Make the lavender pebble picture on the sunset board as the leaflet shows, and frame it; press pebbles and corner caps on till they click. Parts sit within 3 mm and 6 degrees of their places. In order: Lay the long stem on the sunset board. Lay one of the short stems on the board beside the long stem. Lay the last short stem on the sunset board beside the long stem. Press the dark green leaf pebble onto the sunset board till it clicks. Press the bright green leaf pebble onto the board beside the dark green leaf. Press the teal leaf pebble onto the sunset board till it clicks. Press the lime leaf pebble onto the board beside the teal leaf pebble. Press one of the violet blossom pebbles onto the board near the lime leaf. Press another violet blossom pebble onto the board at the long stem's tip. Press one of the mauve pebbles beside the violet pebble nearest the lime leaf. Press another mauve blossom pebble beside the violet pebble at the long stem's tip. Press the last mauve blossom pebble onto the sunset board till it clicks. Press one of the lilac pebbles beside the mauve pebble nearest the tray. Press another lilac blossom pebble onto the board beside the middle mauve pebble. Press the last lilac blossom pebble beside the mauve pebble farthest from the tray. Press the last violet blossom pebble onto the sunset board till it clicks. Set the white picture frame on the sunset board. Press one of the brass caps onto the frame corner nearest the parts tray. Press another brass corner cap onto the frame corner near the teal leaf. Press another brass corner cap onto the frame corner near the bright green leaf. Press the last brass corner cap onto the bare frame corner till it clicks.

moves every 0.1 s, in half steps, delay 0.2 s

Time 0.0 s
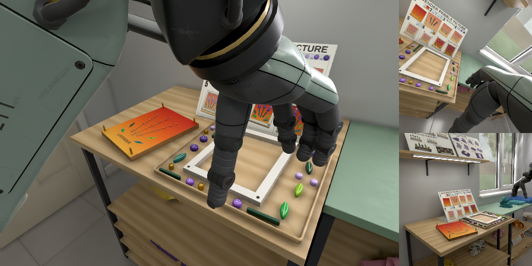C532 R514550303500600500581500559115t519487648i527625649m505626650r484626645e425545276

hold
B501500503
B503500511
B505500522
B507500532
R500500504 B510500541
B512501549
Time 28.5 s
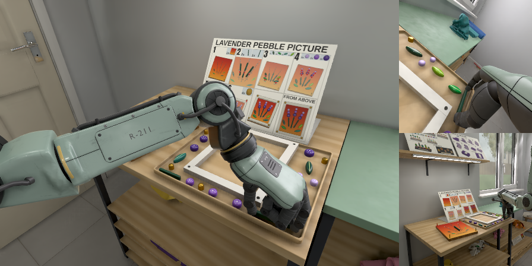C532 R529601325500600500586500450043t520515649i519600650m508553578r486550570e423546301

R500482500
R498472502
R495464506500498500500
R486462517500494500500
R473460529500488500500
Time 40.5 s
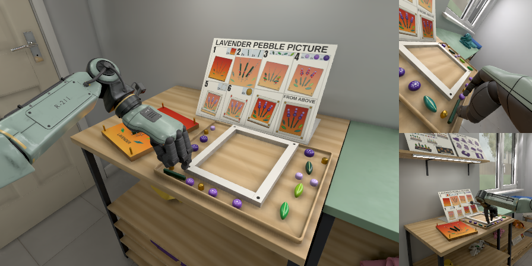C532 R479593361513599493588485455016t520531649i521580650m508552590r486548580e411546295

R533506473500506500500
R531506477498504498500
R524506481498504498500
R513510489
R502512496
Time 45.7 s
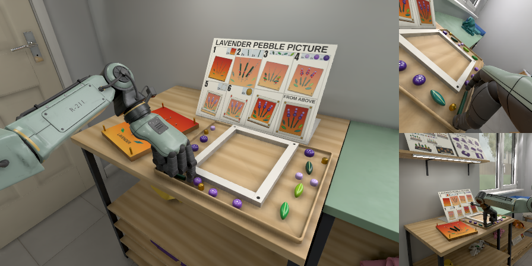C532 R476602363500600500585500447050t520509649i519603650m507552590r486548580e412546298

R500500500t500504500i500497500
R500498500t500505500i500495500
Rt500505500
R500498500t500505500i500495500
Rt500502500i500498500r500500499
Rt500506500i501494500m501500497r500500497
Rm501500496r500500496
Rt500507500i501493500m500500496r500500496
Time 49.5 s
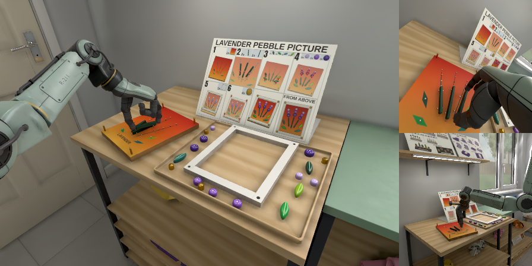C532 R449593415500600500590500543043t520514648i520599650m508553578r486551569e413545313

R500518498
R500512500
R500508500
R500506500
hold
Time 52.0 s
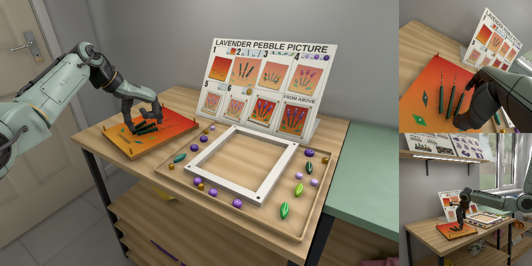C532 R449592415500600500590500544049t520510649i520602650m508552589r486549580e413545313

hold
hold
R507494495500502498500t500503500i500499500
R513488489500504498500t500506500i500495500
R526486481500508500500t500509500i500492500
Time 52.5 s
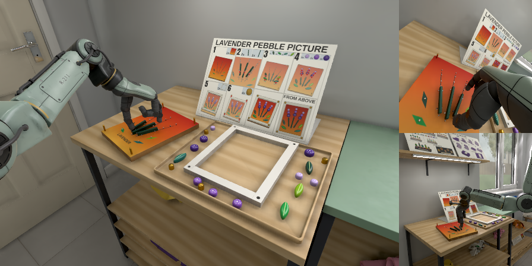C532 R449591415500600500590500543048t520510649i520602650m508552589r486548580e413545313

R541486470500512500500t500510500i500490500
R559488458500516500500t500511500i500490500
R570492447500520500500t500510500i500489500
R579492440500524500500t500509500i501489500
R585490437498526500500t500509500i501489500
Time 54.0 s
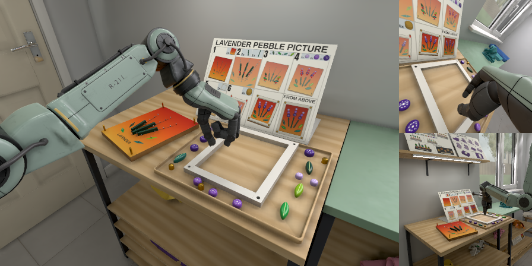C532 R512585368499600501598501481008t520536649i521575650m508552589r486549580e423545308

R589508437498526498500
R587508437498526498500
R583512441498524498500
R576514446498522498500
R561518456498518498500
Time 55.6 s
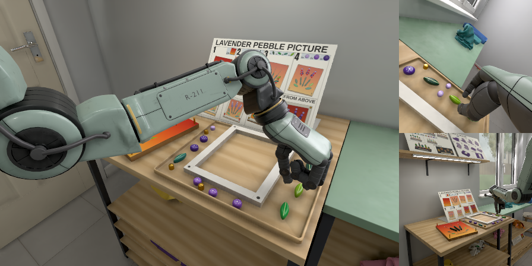C532 R547594342500600500585500447008t520536649i521575650m508552589r486548579e444539313

R520504504486502478500
R522506504486504478500
R514510504
R504514502498500496500
R500512500
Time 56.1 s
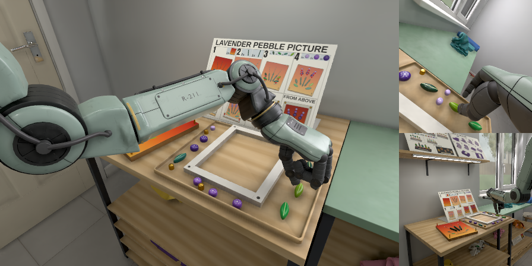C532 R552595343515598490582482446008t520536649i521575650m508552589r486548579e444539316

R500510498
R504504496
R507502495
R509504495
R509502495
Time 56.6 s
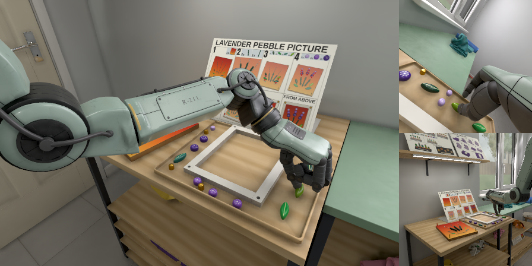C532 R553598343516598489582480446009t519536649i521575650m508552589r486548579e444539316

R504496496
R502488498
R500480500
R498478500
R498486500
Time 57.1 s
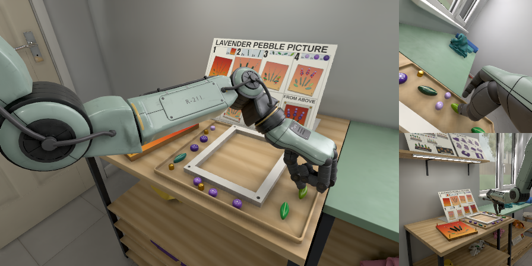C532 R555596342516598489582480446008t519536649i521575650m508552589r486548579e445538316

hold
hold
hold
hold
R502490504502498502500
R505482511503496506500
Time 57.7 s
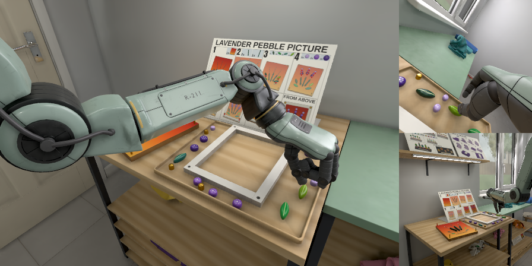C532 R554594342516598489582480446008t519536649i521575650m508552589r486548579e444539316

R512476523507492511500
R516476538508486515500
R521484551508482517500
R522498557508480517500
R520512553507480513500
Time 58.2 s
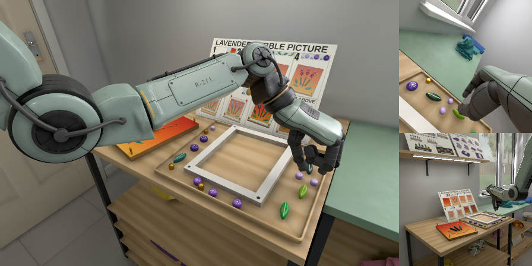C532 R557589349508600495588491452008t519536649i521575650m508552589r486548579e449537318

R515520544503482506500
R509522529502488500500
R504518517
R501512506
R500508502
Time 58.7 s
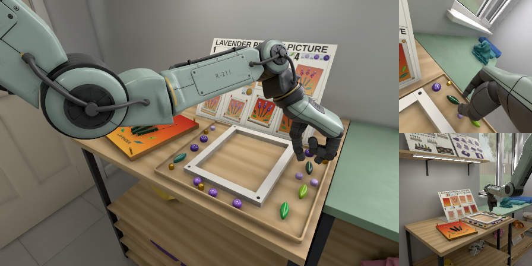C532 R561593361500600499594500466008t519536649i521575650m508552589r486548579e457531323

R500506500
hold
R500500500500498500500
hold
hold
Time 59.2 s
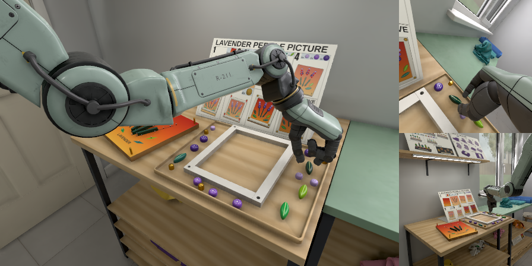C532 R561594361501600500594499467008t519536649i521575650m508552589r486548579e457531323

R508500503497500492500
R515502506494500481500
R519504508493502475500
R521506508492502477500
R513508505496500485500
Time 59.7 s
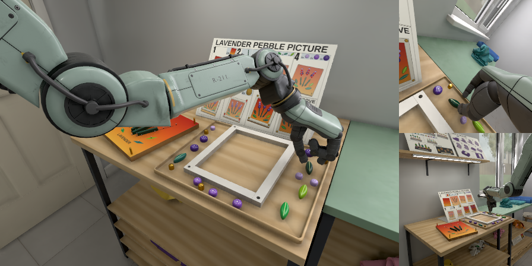C532 R565595362512599496593487466008t519536649i521575650m508552589r486548579e456531324

R504512502
R500514500
R500510500
R502506498
R506506497
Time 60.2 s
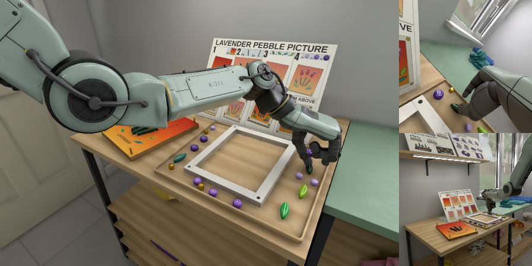C532 R567597363518598494592481467008t519537648i521575650m508552589r486548579e457530326

R511506495
R511506495500500502500
R509500495501500508500
R505494494505500513500t501502500
R498488496506502517500
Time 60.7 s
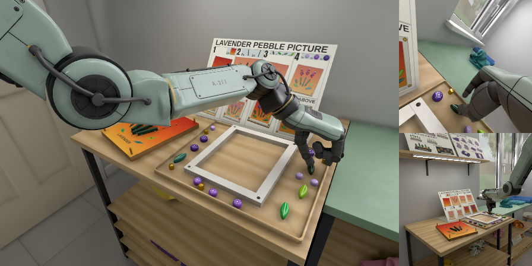C532 R569597362515599494593484467009t519536649i521575650m508552589r486548579e459529326

R489488495508504521500
R484490496506506517500
R482494496503506510500t500499500
R486496496501504506500
R492500497
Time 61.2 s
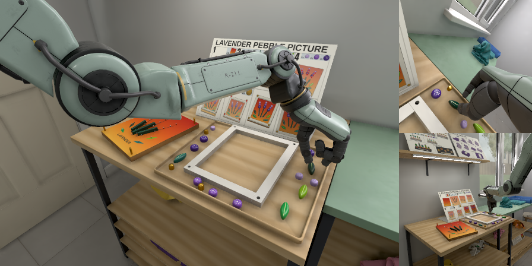C532 R565595361501600500593499462008t520537649i521575650m508552589r486548579e461528325

R496500500
hold
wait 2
Rt500499500i500503500
Rt500489502i499514502
Rt499472503i498528502
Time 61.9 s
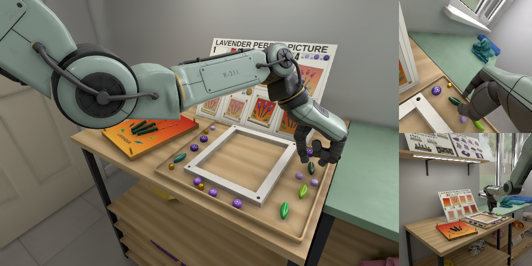C532 R564595361500600500592500462009t519536649i521575650m508552589r486548579e461528325

Rt500463501i498535500
Rt501466497i500526498
Ri501518497
Rt500488497i501512497
hold
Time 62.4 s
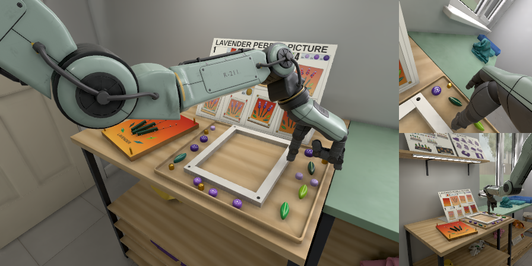C532 R564595361500600500592500462065t519499650i519613652m508552589r486548579e461528325

hold
R498500500500502498500t500504501i500499500
Rt500508501i500496501
R498502500498500496500t500511501i500493501
Rt500511500i500491501
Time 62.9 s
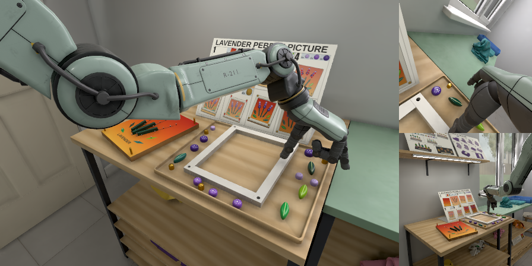C532 R564595361500600500592500461081t519488648i520624649m508552589r486548579e460529325

R498502500498500498500t500510500i500490500
R500500502498500496500t500510500i500490500
Rt500509499i500490500
R500500500498500498500t500510493i499490497
R498502500498500496500t501511485i500490491
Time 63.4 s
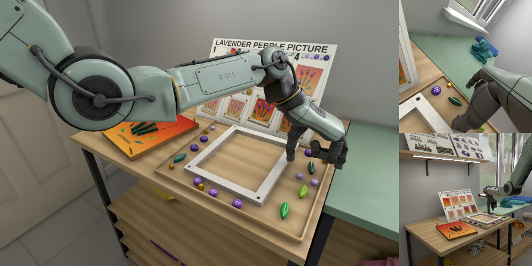C532 R564595361503600499592496461057t520505649i520609650m508552589r486548579e459529325

Rt502509484i501491486
R498500502498500498500t501506488i502492485
R500500502498500498500t501506494i502492490
R500502500498500496500t501508497i502491495
R498502500t501510499i502490499
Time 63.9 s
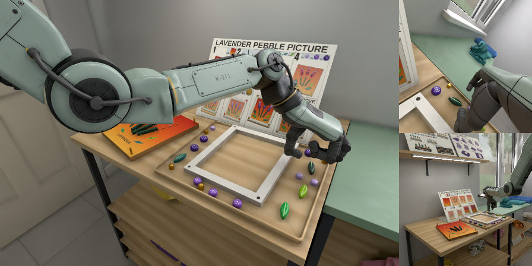C532 R564595361506600497592493461030t521522631i521590633m508552589r486548579e458530325

R498502500500500498500i501490500
R498502500498500496500i500495500
Rt500504500i500495500
R500502500498500498500t500500499i500499500
R500502500498502498500t500498499i501496499m500500498r500500499
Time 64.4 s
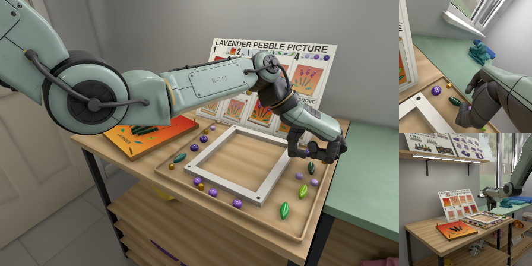C532 R563596361510599496592490461013t523533629i523578631m508552589r486548579e456531325

R498500500498502496500t500498500i500499500m500500501r500500501
R500500500t500503500m500500501r500500501
Rt500504500
R500500502t500501500
Rt500501499i501497499m500500499r500500498
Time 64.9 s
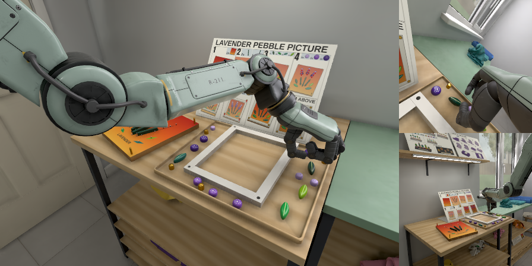C532 R563596361512599495591487461010t522535629i524575631m508552590r486548580e456531325

R500502500t500501500i500499500m500501500r500500499
Rt500501500
Rt500502500i500501500m500500501r500500501
R500500500t500501500i500501500
R500502500
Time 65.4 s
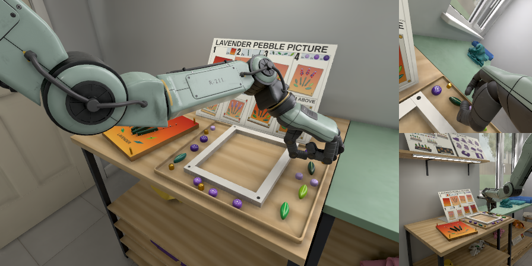C532 R563597361512599495591487461008t522537628i524574631m508553590r486548579e456531325

hold
hold
hold
R505502509
R508508515502498502500
R508520515
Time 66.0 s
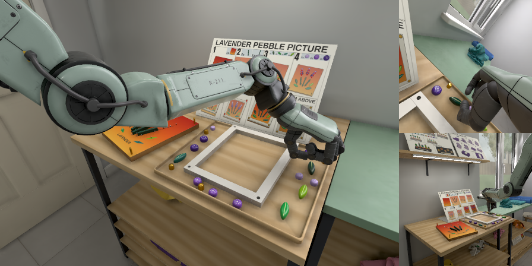C532 R564597361512599495591487461007t523537628i524575630m508552590r486549580e456531325

R505532509500500500500
R502532504
R500524500
R500514500
R500510500
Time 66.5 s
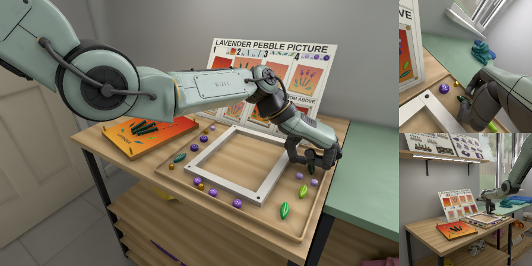C532 R565604364511599495591488461007t523537628i524575631m508552590r486549580e460528328

R500506500
hold
Rt500500501
hold
Rt500501500i500498500
Rt500504500i501495500
Rt500505500
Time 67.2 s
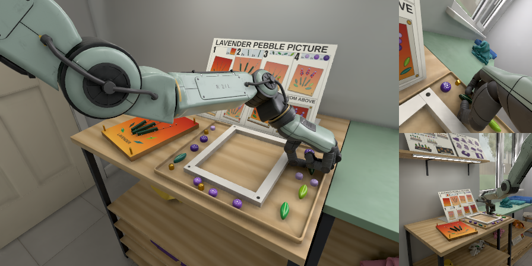C532 R565606364511599496591488461007t523538629i524574631m508552590r486549580e461527328

Ri501495500
Rt500500499i500499499m500500499
Rt500502498i500496498m500500497r500500497
Rm500499496r500500496
R500498500t500504498i500496498m500500496
R500494500m500500496r500500497
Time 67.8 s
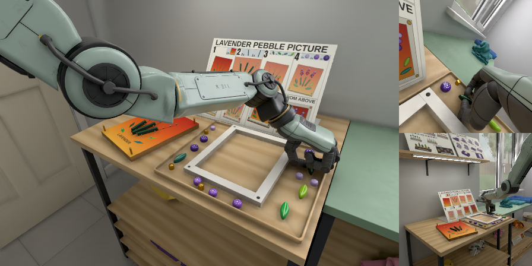C532 R565606364511599496591488461003t522540629i524571631m508552588r486549578e461527328

R500486500i501496498m500500496r500500497
R500480500m500500496r500500497
R498472502m500500496r500501497
R494464503
R481458510m500501497r500501497
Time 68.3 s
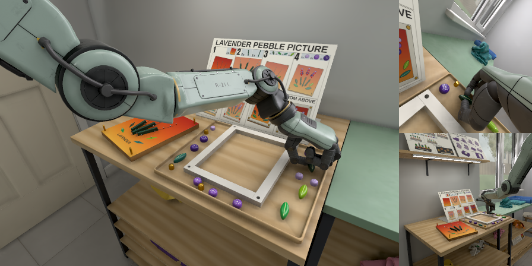C532 R565602364511599496591488461003t522540629i524571631m508552581r486549573e459528328

R466458516
R445466526
R425478538
R410488547500498502500
R402492550
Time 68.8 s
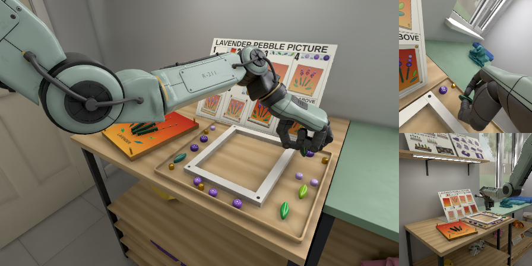C532 R555592369512599496591488461004t522540629i524571631m508553578r486550569e450534326

R398494551
R396494553500498500500
R396494553
R398496551500498502500
R398498551
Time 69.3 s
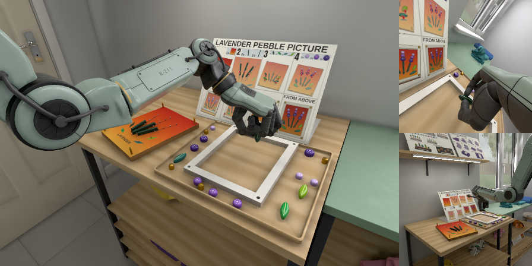C532 R531589381512599496592487463004t522540629i524571631m508553578r486550569e437538326

R398500551
R398500553500498502500
R396500553
R396502551
R398502553500498502500
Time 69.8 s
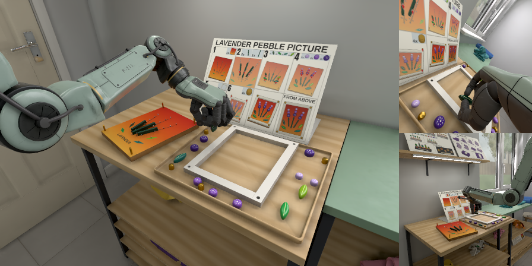C532 R499588397512599496593487464004t522540629i524571631m508553578r486550569e425540329

R398504553
R396506553
R398506553500498502500
R398506553
R396508553500498504500
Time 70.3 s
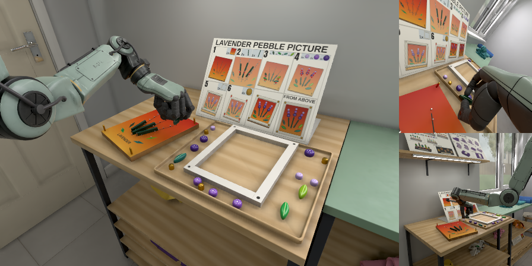C532 R473589410512599496593487465004t522540629i524571631m508553578r486550569e419538334

R398508551
R406508548500498502500
R415510543
R432512535
R449512527
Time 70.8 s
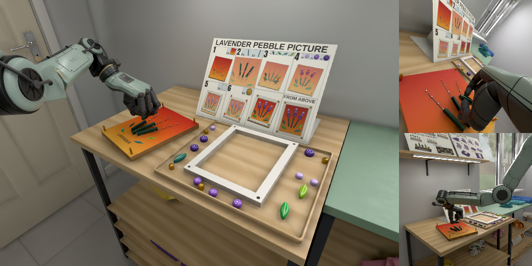C532 R443592425512599496594487467004t522540629i524571631m508553578r486550569e408531349

R466510518
R479510510
R489508505
R496506504
hold
